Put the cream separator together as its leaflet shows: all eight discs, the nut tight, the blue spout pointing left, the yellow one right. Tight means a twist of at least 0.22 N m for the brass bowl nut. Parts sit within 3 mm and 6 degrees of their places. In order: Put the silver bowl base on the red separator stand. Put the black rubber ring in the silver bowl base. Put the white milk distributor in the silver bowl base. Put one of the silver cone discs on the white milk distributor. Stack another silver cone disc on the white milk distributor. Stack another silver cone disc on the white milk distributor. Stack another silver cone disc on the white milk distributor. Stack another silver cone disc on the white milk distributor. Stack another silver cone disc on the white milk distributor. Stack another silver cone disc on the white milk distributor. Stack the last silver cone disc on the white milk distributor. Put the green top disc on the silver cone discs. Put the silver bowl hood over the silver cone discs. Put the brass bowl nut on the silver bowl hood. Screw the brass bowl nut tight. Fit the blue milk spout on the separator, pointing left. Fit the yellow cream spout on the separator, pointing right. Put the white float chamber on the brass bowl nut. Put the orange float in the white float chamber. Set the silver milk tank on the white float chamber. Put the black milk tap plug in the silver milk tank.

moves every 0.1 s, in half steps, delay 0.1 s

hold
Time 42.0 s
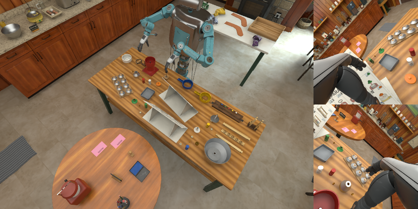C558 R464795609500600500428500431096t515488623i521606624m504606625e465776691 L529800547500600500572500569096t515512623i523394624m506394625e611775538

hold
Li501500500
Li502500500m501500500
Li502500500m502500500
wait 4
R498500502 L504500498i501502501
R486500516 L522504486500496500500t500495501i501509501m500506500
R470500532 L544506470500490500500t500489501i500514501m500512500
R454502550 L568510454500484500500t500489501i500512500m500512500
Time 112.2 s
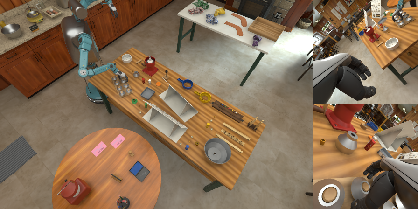C558 R402872569501600500595499469070t515504624i524590625m506589625e316812539 L368797759500600500420500560027t515474624i524432625m506432625e284767789

hold
hold
Rt500505500i500496500m500497500
Rt500506500i500494500m500495500
Ri500494500m500495500
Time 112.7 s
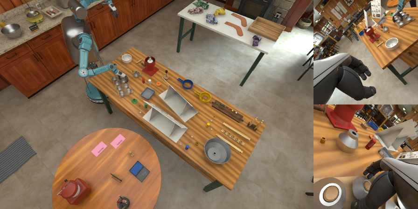C558 R402874569501600500595499469069t515505624i524589625m506589625e315813540 L368797759500600500420500560027t515474624i524432625m506432625e284767789

Ri500499500m500499500
Rt500502500i500499500
Rm500499500
Rm500499500
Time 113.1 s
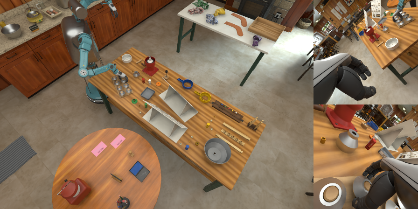C558 R402874569501600500595499469061t515509624i524585625m506586625e315813540 L368797759500600500420500560027t515474624i524432625m506432625e284767789

Rt500502500
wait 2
Rt500501500
Rt500499500
Ri500501500m500501500
Rt500498500i500502500m500502500
Rt500497500i500503500m500503500
Rt500497500i500504500m500504500
Rt500495500i500504500
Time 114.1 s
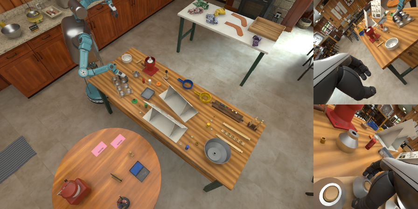C558 R402873569501600500595499469065t515507624i524586625m506588625e315813540 L368797759500600500420500560027t515474624i524432625m506432625e284767789

Rt500497500
hold
hold
R500486500
R500462500500502502500
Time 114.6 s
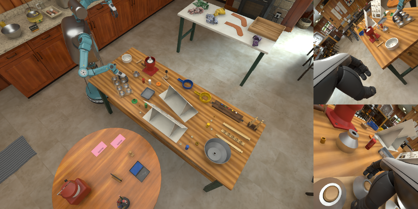C558 R402873569501600500595499469071t515504624i524590625m506590625e315813540 L368797759500600500420500560027t515474624i524432625m506432625e284767789

R502444500
R500442500500500502500
R500456500
R500478500e506486492
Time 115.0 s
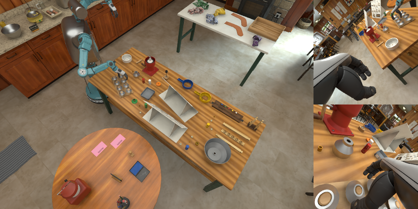C558 R402862569500600500595500468071t515504624i524590625m506590625e316809538 L368797759500600500420500560027t515474624i524432625m506432625e284767789

hold
hold
R500520500
R502540498500500498500
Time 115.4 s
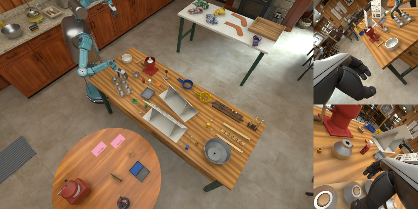C558 R402861569500600500595500468071t515504624i524590625m506590625e317808536 L368797759500600500420500560027t515474624i524432625m506432625e284767789

R502552498
R500552500498500498500
R500538500
R500522500
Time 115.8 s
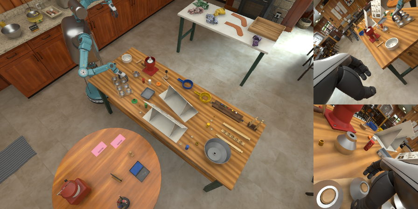C558 R402872569501600499595499468071t515504624i524590625m506590625e316812539 L368797759500600500420500560027t515474624i524432625m506432625e284767789

R500510500
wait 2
Rt500505500i500496500m500497500
Rt500506500i500494500m500495500
Rm500495500
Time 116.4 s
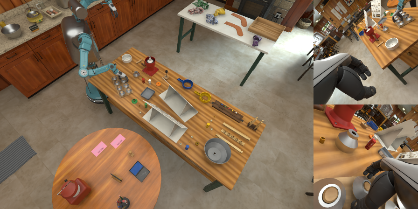C558 R402873569501600499595498468070t515505624i524589625m506590625e316813540 L368797759500600500420500560027t515474624i524432625m506432625e284767789

Ri500499500m500499500
Rm500501500
Rt500503500i500499500m501500500
Rm500499500
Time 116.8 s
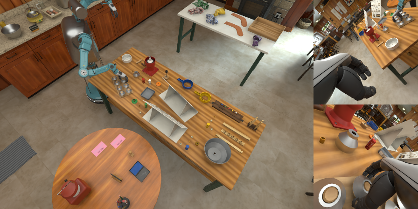C558 R402873569501600499595498468062t515509624i524585625m506586625e316813540 L368797759500600500420500560027t515474624i524432625m506432625e284767789

Rm500499500
Rt500500501m500498500
Rm500498500
hold
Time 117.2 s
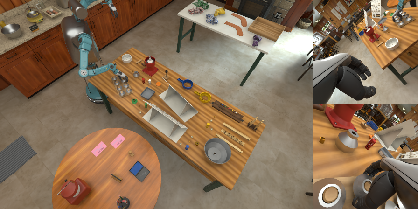C558 R402873569501600499595498468059t515511624i524584625m506585625e316813540 L368797759500600500420500560027t515474624i524432625m506432625e284767789

hold
hold
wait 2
Rt500496499i500504500m500504500
Rt500494499i500506500m500506500
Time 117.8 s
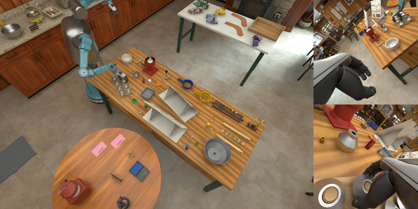C558 R402873569501600499595498468059t515510625i524584625m507584625e316813540 L368797759500600500420500560027t515474624i524432625m506432625e284767789

hold
Rt500497500
hold
hold
R500496500
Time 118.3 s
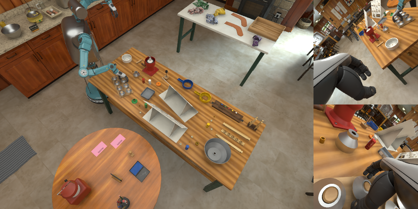C558 R402873569501600499595498468070t515504624i524589625m507590625e316813540 L368797759500600500420500560027t515474624i524432625m506432625e284767789

R500476500502500502500
R500452500e508474484
R500440500
R500446500
